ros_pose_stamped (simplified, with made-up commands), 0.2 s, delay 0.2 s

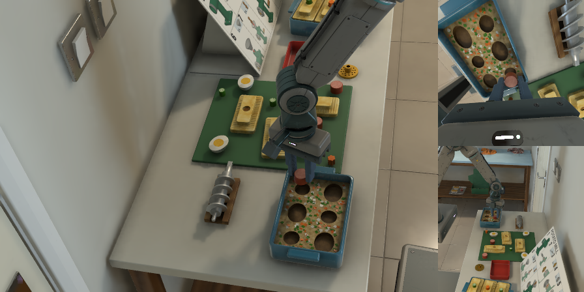R 461 122 85, 0 0 -100, 96 -28 0, 29. Base. Camera 245 924 1047, 30 -63 -72, -94 -31 -13
pose: {position: {x: 0.4607, y: 0.1218, z: 0.0854}, orientation: {x: 0.800, y: 0.601, z: -0.002, w: 0.000}}
gripper: {position: 0.0290}
base: {forward: 0.0000, left: 0.0000, turn_left: 0.000}

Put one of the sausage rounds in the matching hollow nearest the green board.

pose: {position: {x: 0.4598, y: 0.1227, z: 0.0673}, orientation: {x: 0.802, y: 0.597, z: -0.002, w: 0.000}}
gripper: {position: 0.0282}
base: {forward: -0.0001, left: 0.0000, turn_left: 0.000}
